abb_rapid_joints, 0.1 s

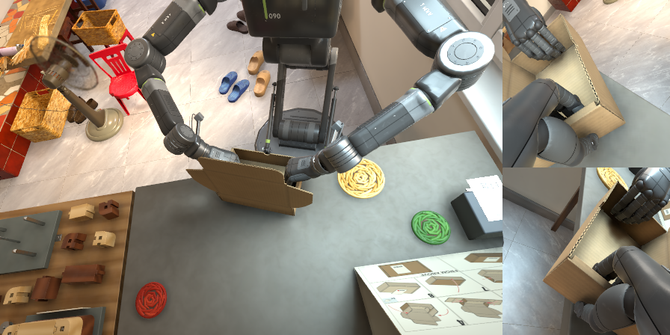R joints 71 40 -86 82 108 -56 -65, 482 -132 21, 0 0 -100, -5 100 0, 5, tips 14 38 124, 20 57 125, 5 58 124, -13 56 122, -29 55 109. L joints 83 39 -105 87 116 -43 -58, 472 104 30, 0 0 -100, -1 100 0, 5, tips 15 -37 123, 20 -57 124, 5 -58 124, -12 -59 121, -27 -61 109. Torso joints 271. Base. Camera 832 176 802, -41 -27 -87, -26 95 -17
T_ROB_R: MoveAbsJ [70.9,40.2,-86.2,81.6,108.1,-56.4,-64.5], vmax, fine, tool0;
T_ROB_R: g_MoveTo 4.8;
T_ROB_R: Set_thumb [14.1,37.5,123.8];
T_ROB_R: Set_index [20.0,57.2,125.1];
T_ROB_R: Set_middle [4.7,57.5,124.3];
T_ROB_R: Set_ring [-12.6,56.1,122.1];
T_ROB_R: Set_little [-28.6,54.9,109.5];
T_ROB_L: MoveAbsJ [83.4,38.5,-104.9,86.7,116.1,-43.2,-58.4], vmax, fine, tool0;
T_ROB_L: g_MoveTo 5.5;
T_ROB_L: Set_thumb [15.4,-37.3,123.3];
T_ROB_L: Set_index [20.1,-57.1,124.2];
T_ROB_L: Set_middle [4.8,-58.4,124.4];
T_ROB_L: Set_ring [-12.2,-59.2,120.8];
T_ROB_L: Set_little [-27.1,-60.6,109.0];
Set_torso [271.5];
Set_base [0.0,0.0,0.0];

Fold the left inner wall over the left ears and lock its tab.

T_ROB_R: MoveAbsJ [71.0,40.3,-85.9,81.5,108.6,-57.4,-65.9], vmax, fine, tool0;
T_ROB_R: g_MoveTo 0.0;
T_ROB_R: Set_thumb [14.1,49.0,119.8];
T_ROB_R: Set_index [20.0,48.2,121.1];
T_ROB_R: Set_middle [4.5,55.5,123.4];
T_ROB_R: Set_ring [-12.3,54.1,121.5];
T_ROB_R: Set_little [-27.5,54.9,109.4];
T_ROB_L: MoveAbsJ [83.9,39.3,-105.8,89.1,114.4,-41.3,-55.1], vmax, fine, tool0;
T_ROB_L: g_MoveTo 0.0;
T_ROB_L: Set_thumb [17.1,-47.5,120.1];
T_ROB_L: Set_index [20.0,-51.0,122.0];
T_ROB_L: Set_middle [4.8,-55.6,123.3];
T_ROB_L: Set_ring [-12.2,-58.5,120.6];
T_ROB_L: Set_little [-27.0,-60.5,109.0];
Set_base [0.0,-0.1,0.0];
